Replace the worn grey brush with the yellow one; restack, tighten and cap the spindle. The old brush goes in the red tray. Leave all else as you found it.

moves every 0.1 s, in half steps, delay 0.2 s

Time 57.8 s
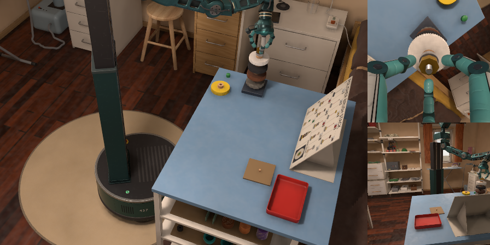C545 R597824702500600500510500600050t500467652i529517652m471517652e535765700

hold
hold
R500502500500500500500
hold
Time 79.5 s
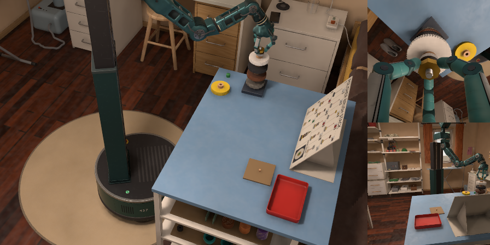C545 R597825702500600500401500510032t500476652i521512652m480512652e518792690

R500502500500612500500t500498500i502501500m499501500
R500502500500612500500t500495500i504503500m495503500
R500502502498608500500m494504500
R502502500498594500500t500496500
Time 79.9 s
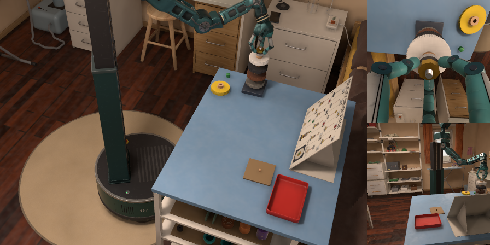C545 R597825702500600501447499585038t500472652i524514652m477513652e525782698

R502502500500582500500i502501500
R502502500500570502500m499500501
R500500500500542502500
R500500500500514500500
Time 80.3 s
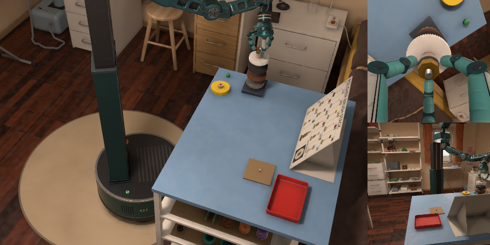C545 R597825702500600500508500600047t500469652i527516652m472516652e535765701

R500504500t500499501
hold
Rt500502501i499499501m503498500
Rt500508500i494496501m508495500
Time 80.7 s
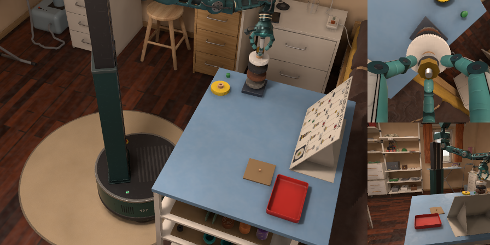C545 R597825702500600500514500599048t500468653i528516652m472516653e536762701

Rt500513500i490494501m511494500
R502502500500498500500t500504499i497498499m502499499
R502502500500492500500t500506498i493496497m508496497
R502504502500466500500t500511494i486492492m515491491
R500502502500440500500t500513494i484491492m517490491
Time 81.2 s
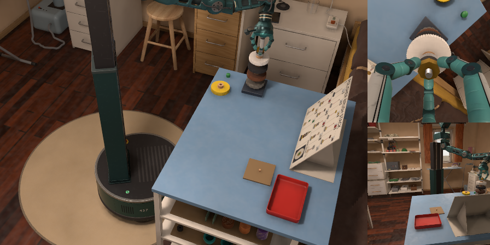C545 R597825702500600500513500599034t500475653i522513653m478513653e536763701

R500502500500424500500m515491493
R500502500500408500500i486492493m514492493
R500500500500396498500
R500500498500390498500t500514494i484490492m516491492
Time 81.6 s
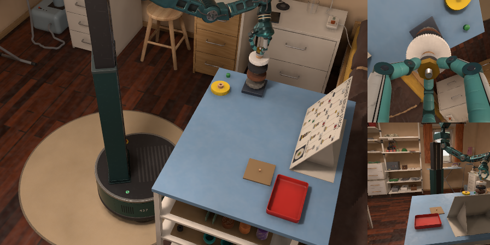C545 R597825702499600500467499594031t500476652i521512652m480511651e527779699

R500500498500390500500t500516493i482489490m518489490
R500500498500390500500t500517492i479488489m520488489
R502500498500400498500
R502500498500440498500i480488489
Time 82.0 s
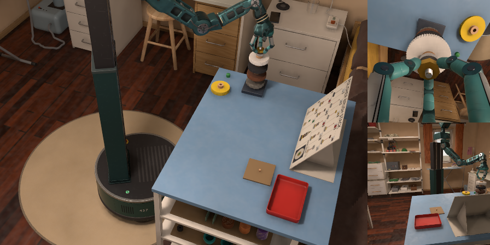C545 R597825702499600500413499549030t500476652i521512652m480511651e521789694

Ri480488489m520488489
R502500498502498500500
hold
hold
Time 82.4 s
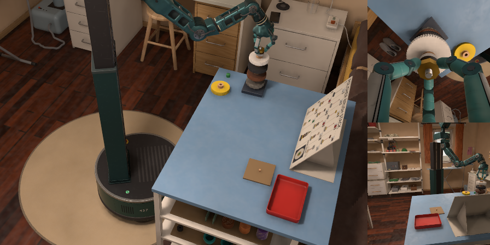C545 R597825702500600500400500504030t500477652i521512652m480511651e518792690

Rt500512495i486491493m514491493
R502500500500510500500t500504499i496497499m504497499
R502500500500548502500t500499500i501500500m499500500
R502502500500590502500t500499500i501501500
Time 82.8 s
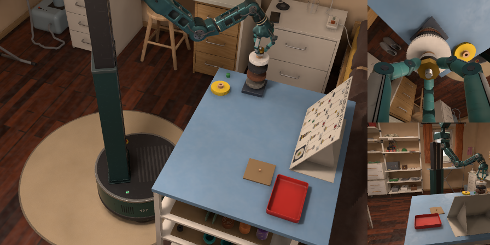C545 R597825702500600500400500504031t500476652i521512652m480512652e518792690

R502502500500608502500t500498499i501501499m499501499
R500502500498612500500t500498499i502501499m499501499
R500502500498612500500t500495500i505503500m495503500
R500502502498608500500t500495501i506503501m495503501
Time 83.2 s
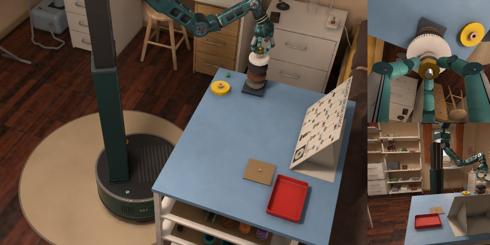C545 R597825702500600501417499555035t500474652i523513652m478512652e521788695

R500502500500594502500
R502502500500582502500i502501501m497502501
R502502500500570500500t500499500
R500500500500542500500t500499500
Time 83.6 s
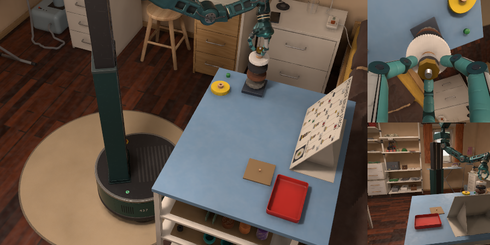C545 R597825702500600500481500598046t500469652i528516652m474515652e530774700

hold
R500502500500502500500
hold
Rt500503500i497498500m503498500
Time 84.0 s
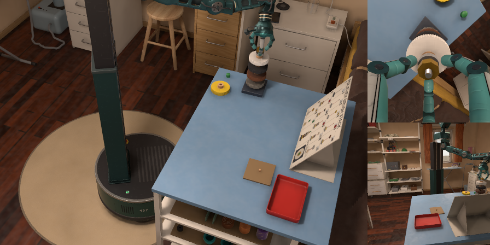C545 R597825702500600500514500599048t500468652i528516653m472516653e536763701

Rt500508500i492495500m508496500
R502502500500498500500t500512500i489494500m511494500
Rt500503499i496498498m504498498
R502502500500492500500t500508497i489493495m511494495
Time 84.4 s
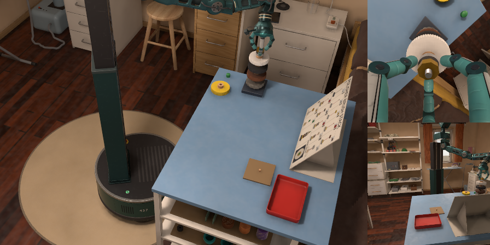C545 R597825702500600500514500599042t500471652i526515653m474515653e536763701

R502504500500466500500t500514493i480489489m518489490
R502502500500440500500t500518492i477487487m522488488
R500502500500424500500m520488489
R502502500500408500500t500515494i481489491m516491492
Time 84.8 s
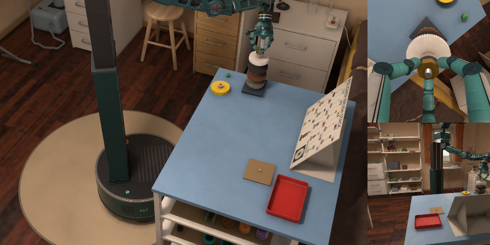C545 R597825702500600500503500600031t500476652i521512652m480511651e534767700

R502502500500396500500t500512495i485491493m513492494
R500502500500390498500t500514494i483489491m515491492
R500502500500390498500t500515493i480488489m517490491
R502502500500392500500t500517492i478487487m520489489
